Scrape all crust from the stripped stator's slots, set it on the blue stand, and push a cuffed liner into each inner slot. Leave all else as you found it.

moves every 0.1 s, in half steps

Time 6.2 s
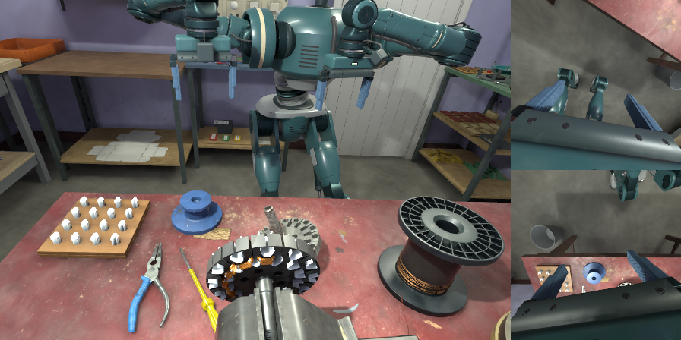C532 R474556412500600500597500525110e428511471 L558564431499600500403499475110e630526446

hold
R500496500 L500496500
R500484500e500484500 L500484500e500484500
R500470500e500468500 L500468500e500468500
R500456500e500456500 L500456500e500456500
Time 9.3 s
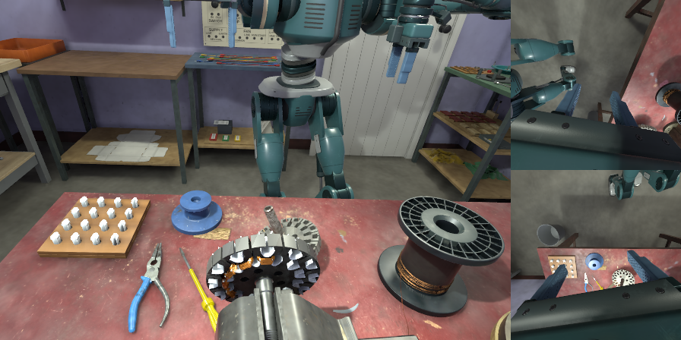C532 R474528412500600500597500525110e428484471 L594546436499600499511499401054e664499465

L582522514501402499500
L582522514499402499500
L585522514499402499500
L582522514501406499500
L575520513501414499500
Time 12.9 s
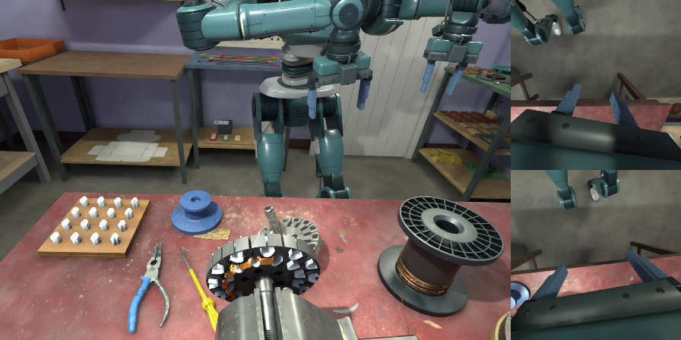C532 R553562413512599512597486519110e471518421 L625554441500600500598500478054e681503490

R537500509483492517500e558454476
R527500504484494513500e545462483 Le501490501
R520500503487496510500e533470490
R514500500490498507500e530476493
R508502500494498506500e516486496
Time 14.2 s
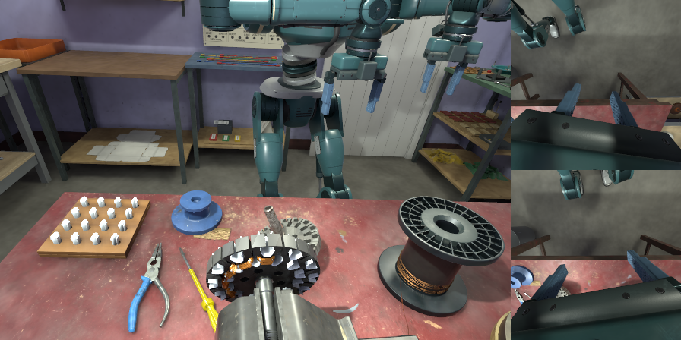C532 R559562414500600500597500524110e483508416 L624554440500600500597500478054e681502489

B508487494
B511483492
B513479491
B515476490
B517472488
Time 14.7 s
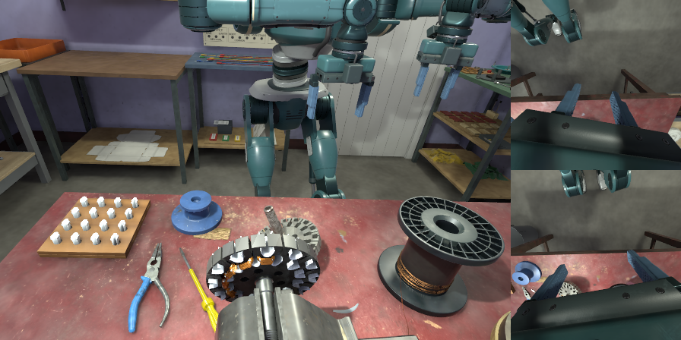C532 R548562406500600500598500521110e472508410 L614554430500600500597500475054e672502478

B518470486
B520467485
B521465484
B523463483
B524462483
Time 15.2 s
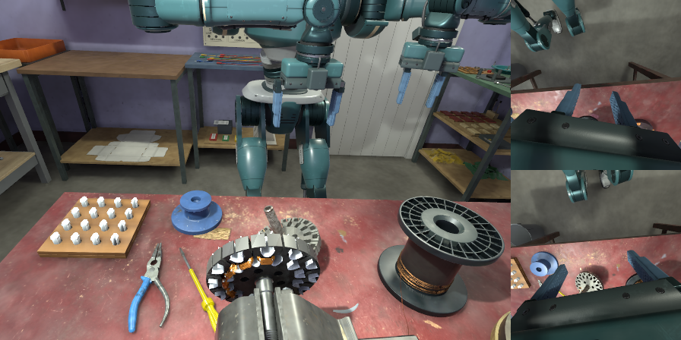C532 R527562391500600500599500516110e452508400 L594554412500600500595500469054e655502456

B524461482
B524460482
B524460482
B524460482
B523462483
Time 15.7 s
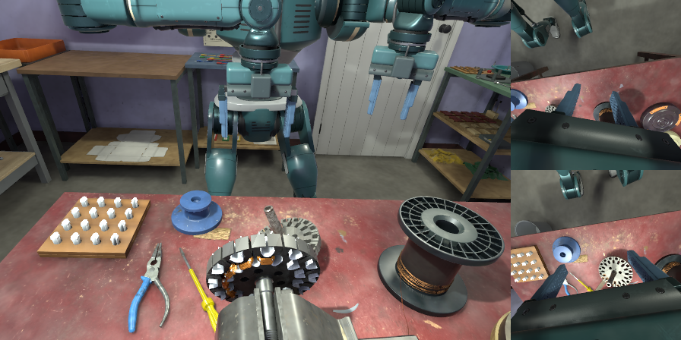C532 R501562376500600500600500509110e426508389 L569554392500600500593500463054e633502432

B522463484
B522465484
B520467485
B519469486
B517472487
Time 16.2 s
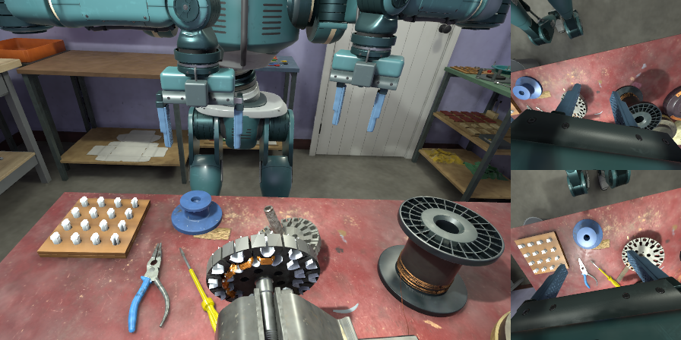C532 R478562364500600500600500503110e404508382 L547554376500600500591500458054e613502413

B515476489
B513480491
B511483492
B508487494
B505491496
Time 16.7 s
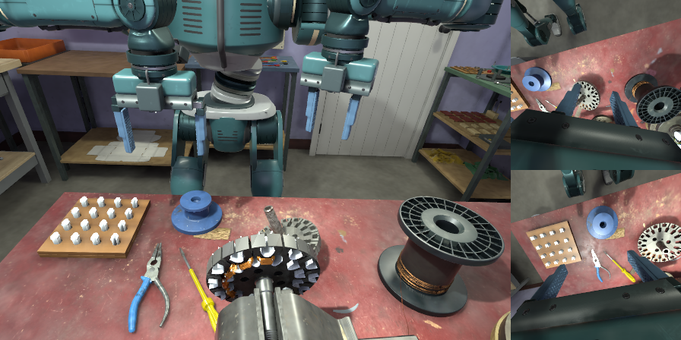C532 R464562358500600500600500500110e391508378 L534554368500600500589500455054e601502402

B503495498
hold
hold
hold
hold
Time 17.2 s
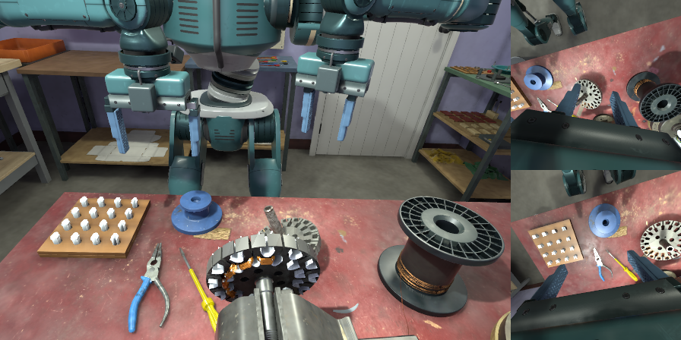C532 R462562357500600500600500500110e390508377 L532554367500600500589500455054e600502401

hold
R506512492500494500460
R513526482500486500460
R523548466500474500460
R531566449500464500460
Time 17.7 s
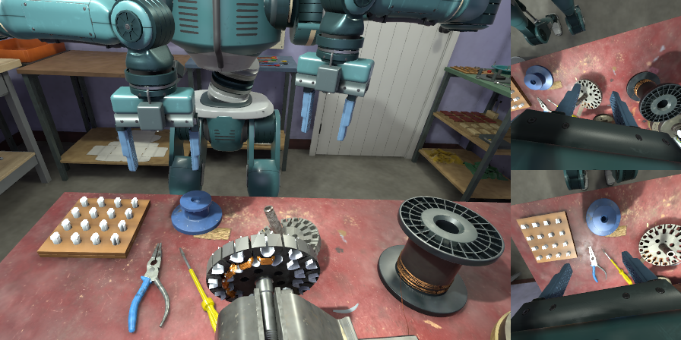C532 R466569352500600501599500513087e393511376 L532554367500600500589500455054e600502401

R538582439500456500460
R541588436499454499460
R538592442497456500460
R533594448497462500500
R521584468499478499500
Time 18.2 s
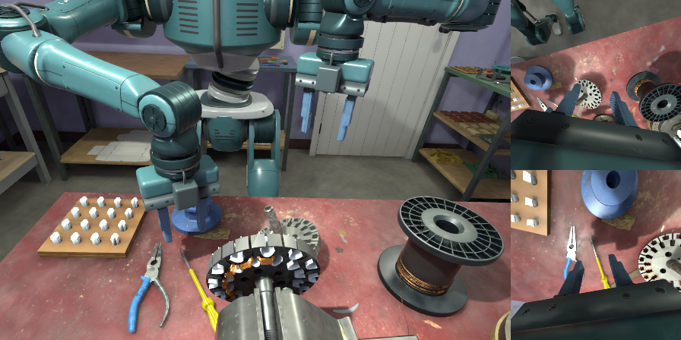C532 R475593337500600501588500548042e409522373 L532554367500600500589500455054e600502401

R509572486499492499500
R500542497
R500514500
hold
R500500500
hold
R497506500500498500500
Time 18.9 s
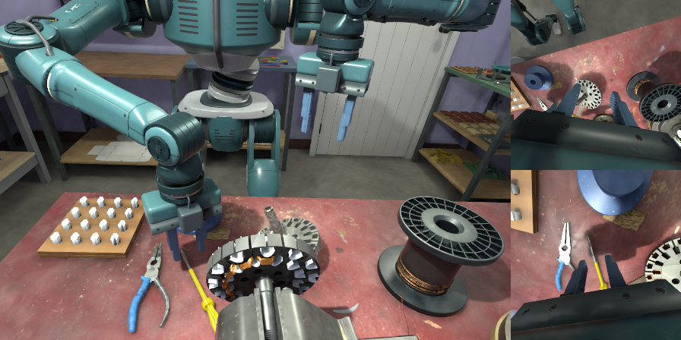C532 R476600337500600500587500550033e412526373 L532554367500600500589500455054e600502401

R496514501500496500500
R493526501500496500500
R493532501500496500500
R494530500
R499524501
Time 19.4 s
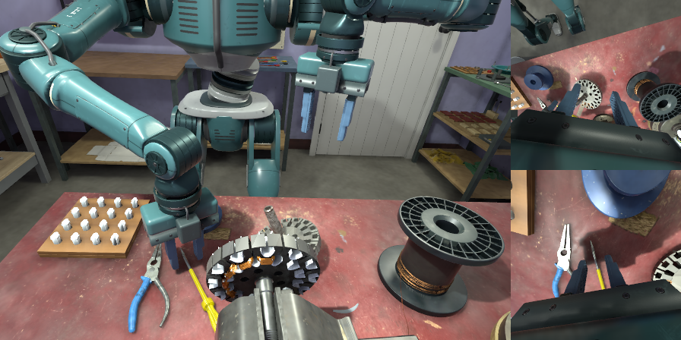C532 R474606337500600500585500552033e412529374 L532554367500600500589500455054e600502401

R500514500
hold
hold
R500500500500500500467
hold
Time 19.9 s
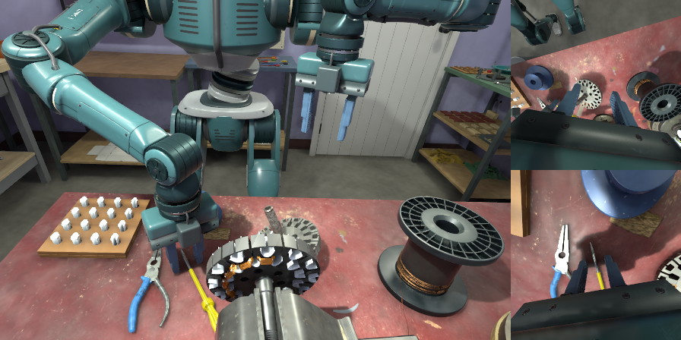C532 R474608337500600500585500552028e412530374 L532554367500600500589500455054e600502401

hold
hold
hold
hold
hold
hold
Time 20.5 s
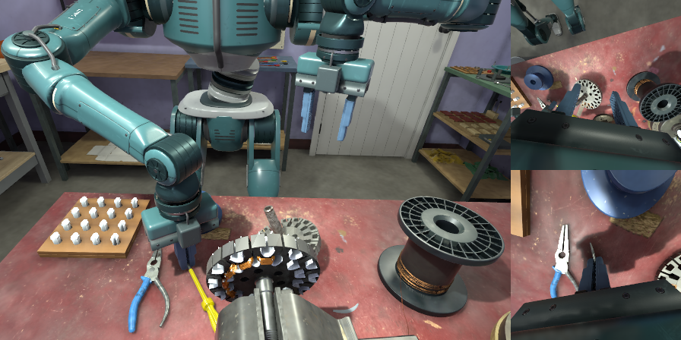C532 R474608337500600500585500552003e412530374 L532554367500600500589500455054e600502401

R500488500
R497474503
R482462510
R463456520
R442454532
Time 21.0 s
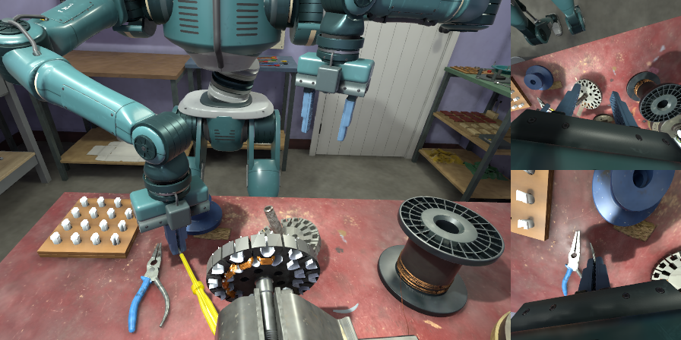C532 R469600340500600500585500552003e406526374 L532554367500600500589500455054e600502401

R432450539
R433436538
R442418532503502500500
R458410528508508497500
R469414525517518492500
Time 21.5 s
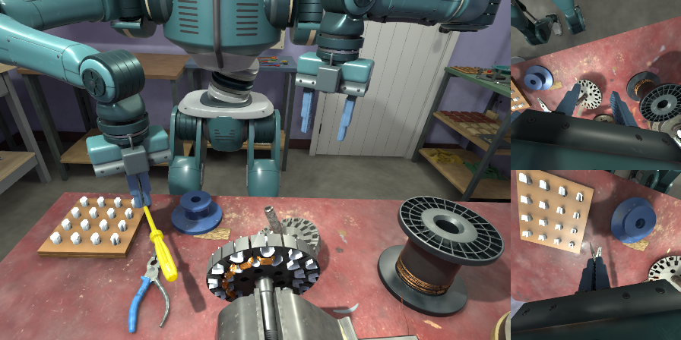C532 R454580349502600503587497549003e387517380 L532554367500600500589500455054e600502401

R484428521528532483500
R497446520538546476500
R506458520545554472500
R507460518547556470500
R507458516547556470500
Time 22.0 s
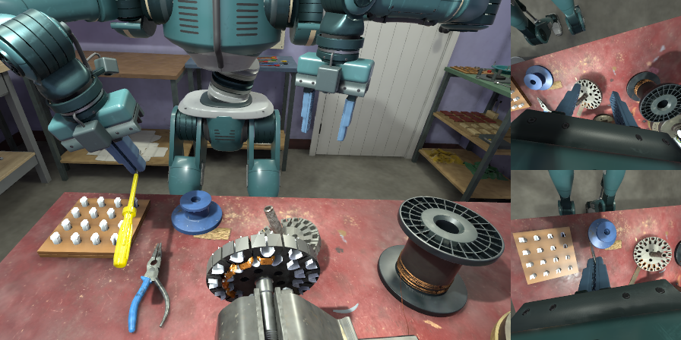C532 R454567354532590531594466500003e379517385 L532554367500600500589500455054e600502401

R508456514547556470500
R508456511547556470500
R507456510547556470500e462514535 L499502499500500500495
R506456508547556470500e457512542 L490506493499500496500
R507454507547556470500e457512545 L477514486499500490500
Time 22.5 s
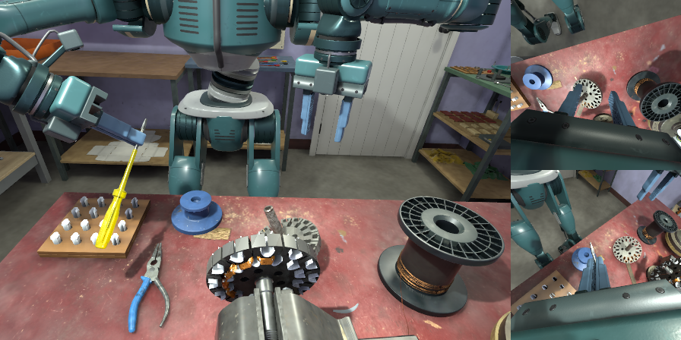C532 R456555357571560537567457439003e369521393 L531555366502600499589498455049e599502400

R507454504545556472500 L455528472496500482500
R504454501545554472500 L438540457492500475500
R501454501547556470500 L424546449490502467500
R500456500547556470500 L420548445489502466500
R499458499544552473500 L421550446490502467500
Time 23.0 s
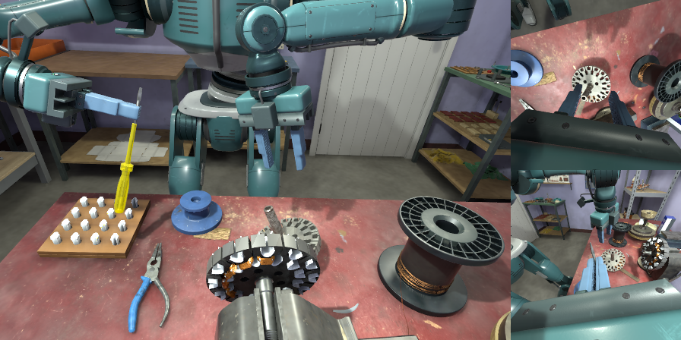C532 R456543357596527511517481403003e358523408 L513566354527596492585473455049e574503379

R499460499540548475500 L427552449492500469500
R499470499531538480500 L459558462493500479500
R499482499518524487500 L494558477494500489500
R503492500508512494500 L510540490
L506516497
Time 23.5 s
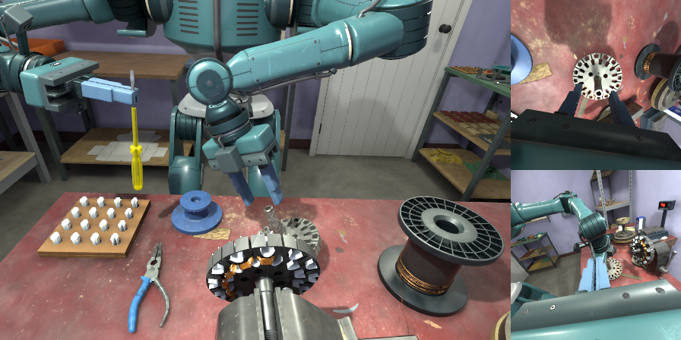C532 R457538357599514491491500400003e353523418 L507578347540591489581459457049e555510372

hold
L500500500
R500500500 L501502499500502500483
L510512490
L520528483501500501500
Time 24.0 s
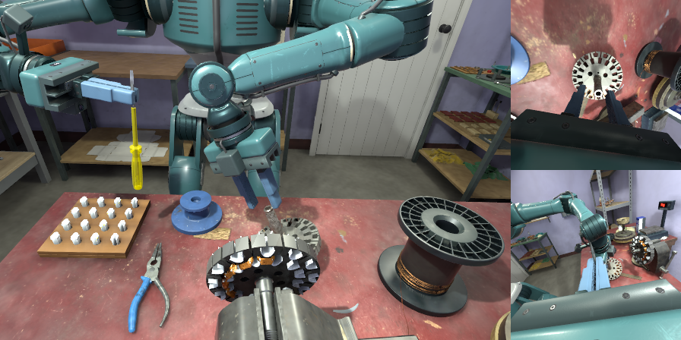C532 R456538357599514491491500400003e353523418 L508580346540591488580459456033e555510372

L525544483
L525552489
L524554493
L523552494
L516540496499502501500
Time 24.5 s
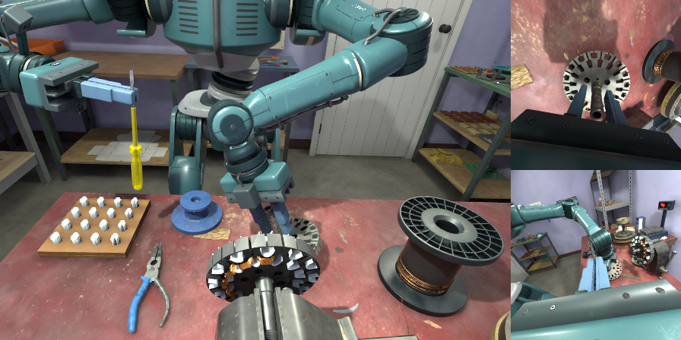C532 R456538357599514491491500400003e353522418 L514594343539591489581460456032e558516373

L511524497
L504510499
hold
L500500500
L500500500500500500467
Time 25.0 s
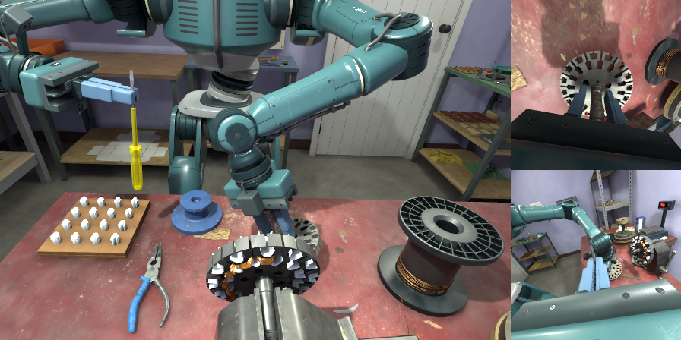C532 R456538357599514491491500400003e353522418 L515596343539591488580460456032e559518374

L500500500
hold
hold
hold
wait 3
L499492501
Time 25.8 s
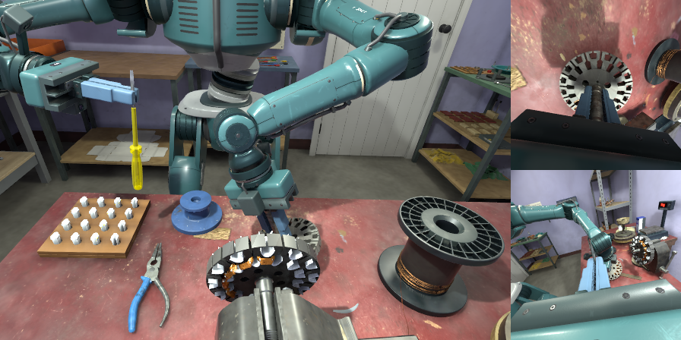C532 R456538357599514491491500400003e353523418 L515596343539591488580460456017e559518374

L499480501
L499456501500500503500
L500426500500502506500e523456503
L497392506503508514500e541440510
R501500501 L497374511503514523500e561438521
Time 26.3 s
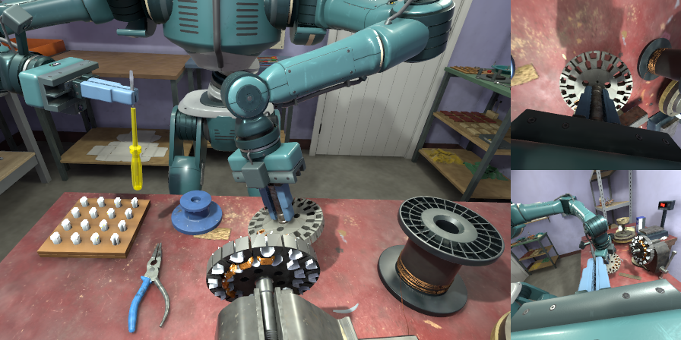C532 R456538357599514491491500400003e353522418 L515580344530595489582469452017e565511375

R513502501e500498497 L499366516504516530500e568442531
R530506499e510508479 L501366518508516531500e566446536
R557514497 L501366518510518533500e558450538
R578518493 L500366517508518531500e552460538
R593520495 L500366517508516531500e538462533
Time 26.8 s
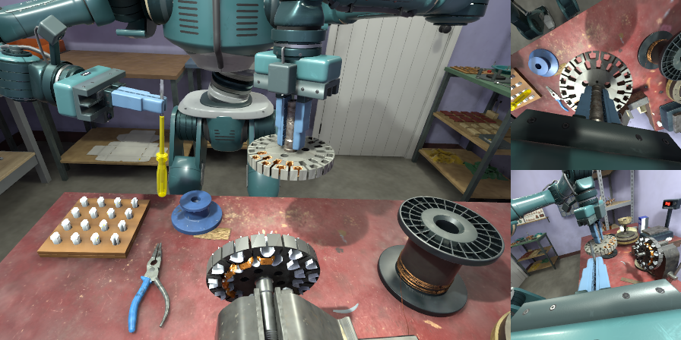C532 R470541355599514491491500400003e357525411 L515547349500600495578497438017e582498384

R596524495 L500376517510516530500e531470528
R595524493 L499402513508512523500e518476518
R586522493 L500434508506508514500e507482510
R565516495 L499466504e501488504
R541510499 L499482501500500503500e503496503
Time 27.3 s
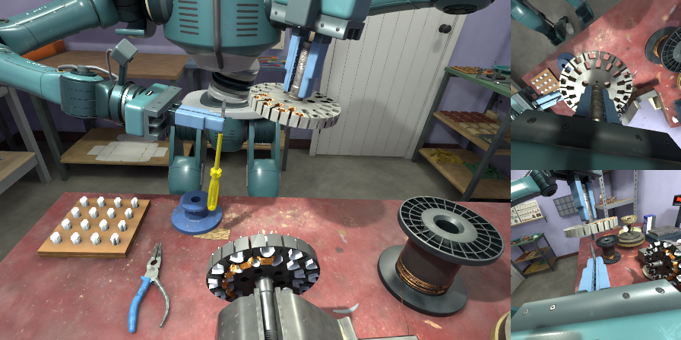C532 R491546354599514491491500400003e371531396 L516531351486599501572511432017e586493388

R518504499 Le501498501
hold
hold
R500498503 L500490500
R504500501503500500500 L500490500500498500500
R524502487508500503500 L500490500501484501500
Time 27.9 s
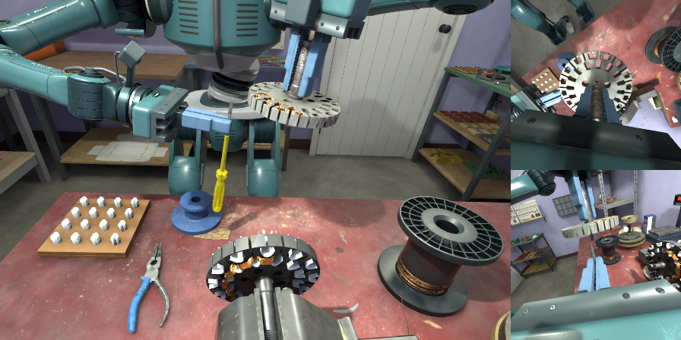C532 R493547353599514491491500400003e373531394 L515531351486599501573511432017e586494388

R545504472516502507500 L500492500504468501500
R557504466521504510500 L501492501506462500500
R554504469518504510500 L501492501504464499500
R534492480511502506500 L500490503503478500500
R514482494
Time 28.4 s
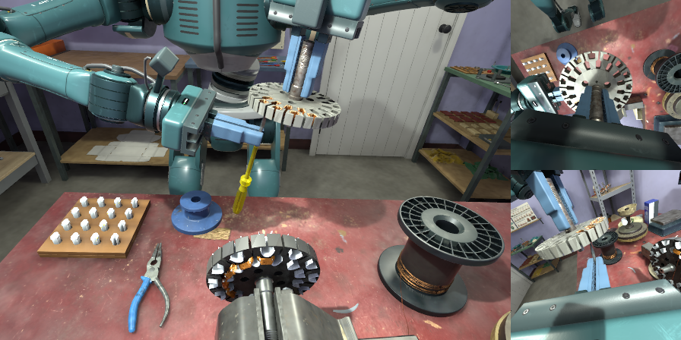C532 R505547346597522492489514402003e384524382 L516531351486599501588513455017e586493389

R501484501
hold
L499494501
hold
R500496503
R497506506
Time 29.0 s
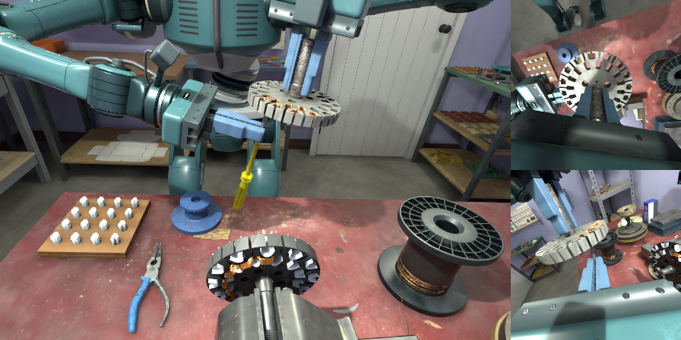C532 R505546346597522492488515402003e384522382 L515530351485599501588514455017e586493389

R494514508
R491514511
R494504511
R500490508
R504478501
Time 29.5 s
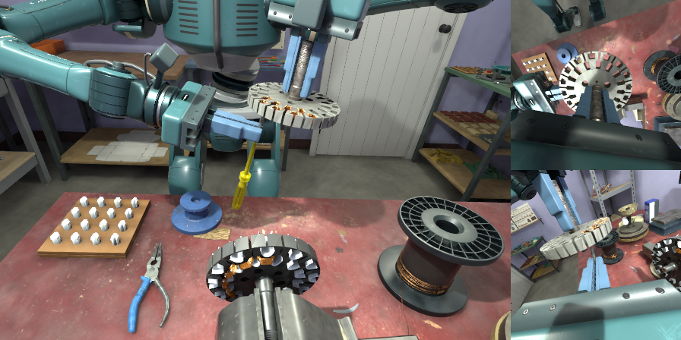C532 R505546348597522492489514402003e383523383 L515531351485599501588514455017e586493389

R508466497
R511466497
R506500497
R497530500
R496510499
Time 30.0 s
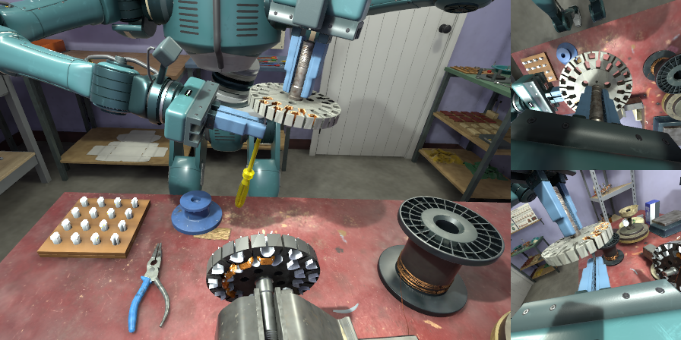C532 R506546347597522492489515402003e384522382 L516531351486599501589513456017e586493389

R501472499
R497488497
R490524499 L500490503500504500500
R491510508501502496500 L499492501497528500500
R500472520503502492500 L499490501493552501500
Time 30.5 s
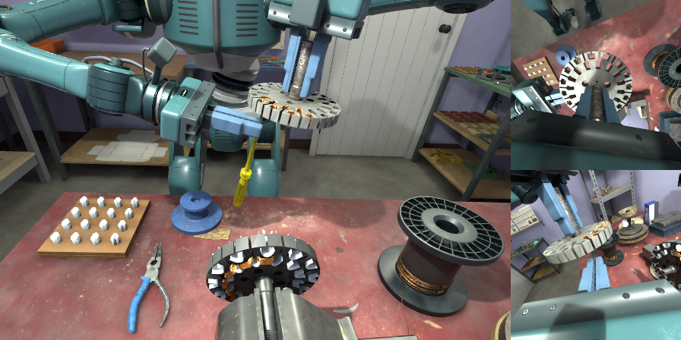C532 R505544348598520492488515402003e383523383 L515531351486599501582512444017e586493388

R501488527501502490500 L499490504492564503500
R496524527501500490500 L499490504492562503500e499500499
R493510516501500493500 L497492503496540501500e500498500
R494474506 Le501496501
R496488501
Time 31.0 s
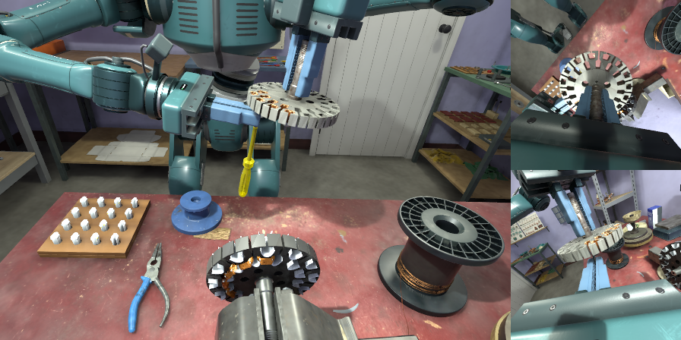C532 R504541352599514492489516402003e380526386 L515531351485599501557509419017e586494388

R494524500
R496510499
R504472499
R508486500
R504522501
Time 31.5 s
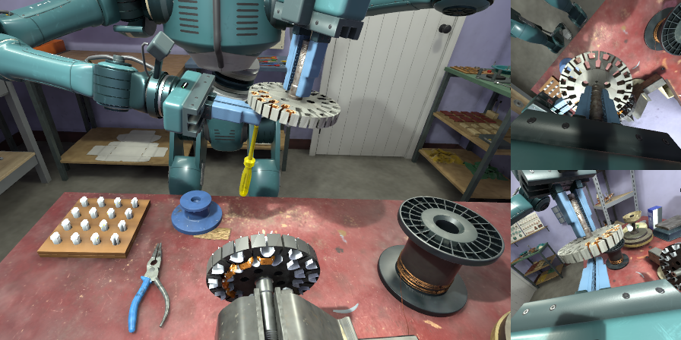C532 R505543352599514492489516402003e381526385 L516531351485599501558509419017e586494388

R492528500
R483508500
R497498500
R513500501
R506500500
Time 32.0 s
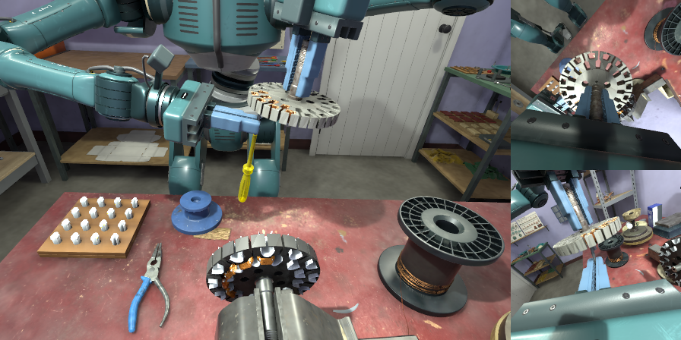C532 R504546352599514492489517402003e381529387 L515531351485599501558509419017e586494388

R489496497 L500490503500496500500
R496496490501500504500 L500490503503474500500
R516500482500500508500 L500490503508450500500
R516502473497500511500e520460475 L501492501510436501500
R499500470497500511500 L501490501508440500500
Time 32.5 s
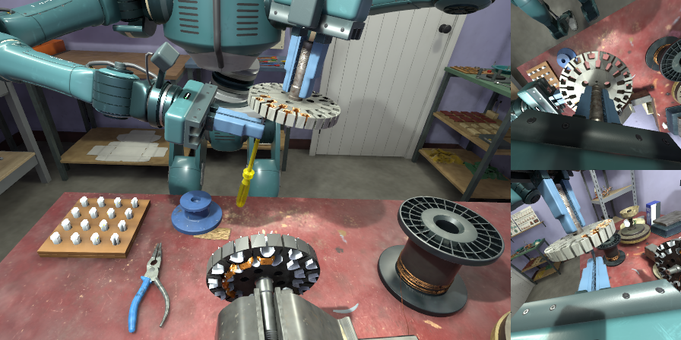C532 R505546348598520492489515402003e383525384 L516531351485599500583513446017e586493388

R501498484499500507500 L500490503506462500500
R514500503
R507500504
R489498494496500501500 L499490504500504500500
R487496499479496507500 L497490503499518501500
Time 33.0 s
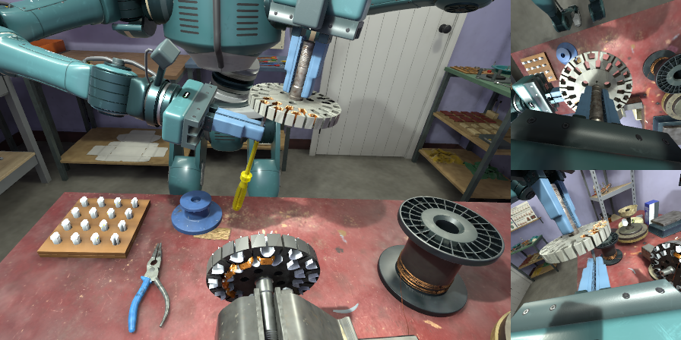C532 R505546347597523492489511401003e384522382 L516531351486599500588513455017e586493389

R499496510463494511500 L497490503496532501500
R506496511470494510500 L500490503497526503500
R503498506487496504500
hold
R500500503
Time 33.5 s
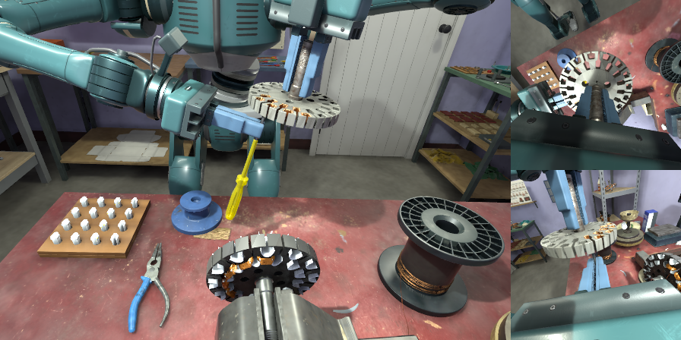C532 R505545348596526491492494400003e384518382 L516531351485599501581513442017e586494388

R501496504
R503480503500500503500
R504470501499500504500 L500490500499502501500
R501498501
R499528501 L499492501
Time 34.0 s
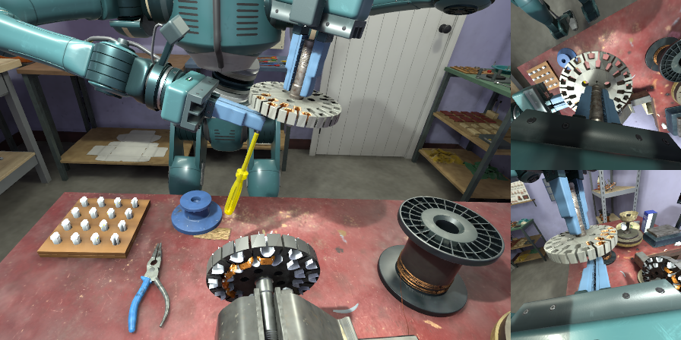C532 R505544348596528491492494400003e384514381 L516531351485599501580513442017e587494389

R500510503
R504474501
R503488503
R499524504
R499510507 L496492501500500500500
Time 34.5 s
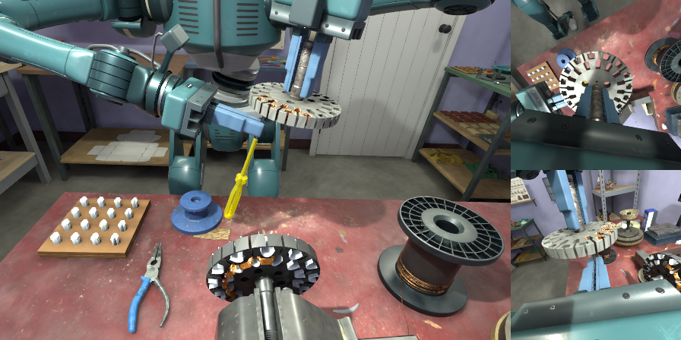C532 R505546348596528491492494400003e384516381 L516531351486599501580512442017e586494389

R500474511 L497490500
R500488511 L499488501
R497522508
R500508506
R503474503
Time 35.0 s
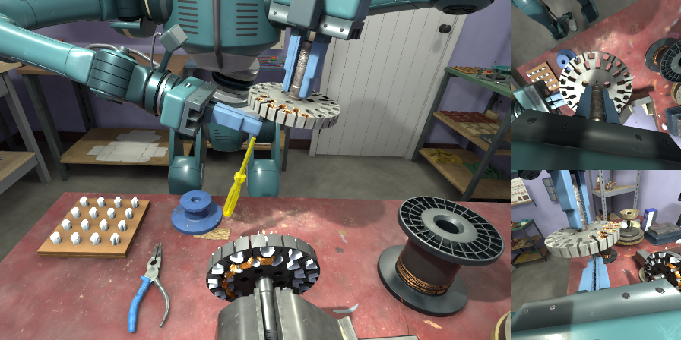C532 R504544349596528490492494401003e383516382 L515531351486599502580512441017e586494388

R503486506
R500520506
R501528496
R504512484
R503500500
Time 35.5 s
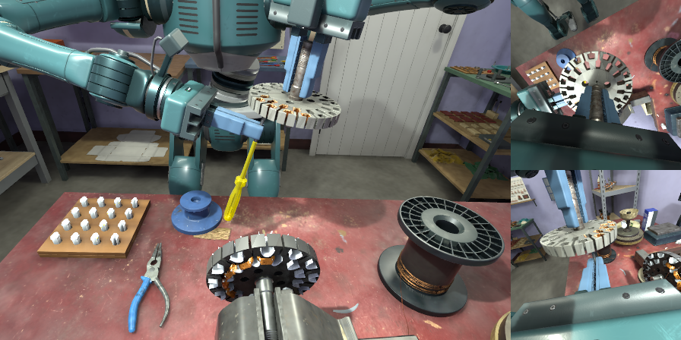C532 R505546347596528491493494400003e384518382 L516531351486599501580512442017e586493388

R496498518
R500498508
R506498489
R504500496
R497498517499500499500 L499490501500504503500
